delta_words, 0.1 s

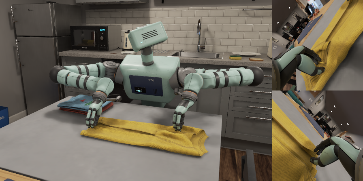R -182 418 899, -13 93 -34, -28 -36 -89, 18, tips 13 24 104, 18 55 105, 3 55 105. L 173 410 859, -3 100 -8, 55 9 83, 19, tips 12 -24 105, 18 -55 105, 3 -54 105. Base. Camera 1242, 0 28 96, 100 0 0

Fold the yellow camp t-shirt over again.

R right 4 down 1 away 6 tipaway 6 tipright 2 open 1t500500500i500501500m500500500 L right 4 up 3 away 9 tipaway 3 cw 1 tipright 2t500500500i500500500m500499501 B500500500
